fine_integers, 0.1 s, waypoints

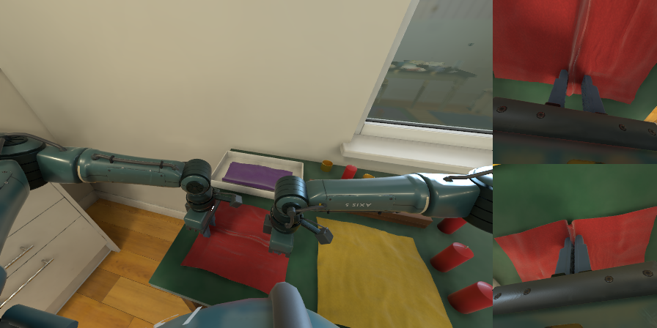R 355 -25 13, 0 0 -100, -100 10 0, 3. L 372 175 13, 0 0 -100, -99 10 0, 22. Base. Camera 113 16 483, 77 15 -62, 19 -98 0
35472,-2546,1317,-21121,23236,19,277,37193,17549,1321,-21030,23293,-4,2186,0,0,0

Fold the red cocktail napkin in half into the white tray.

35585,-2635,1068,-21178,23233,0,583,37239,17618,974,-21134,23254,-113,1495,1,-69,1
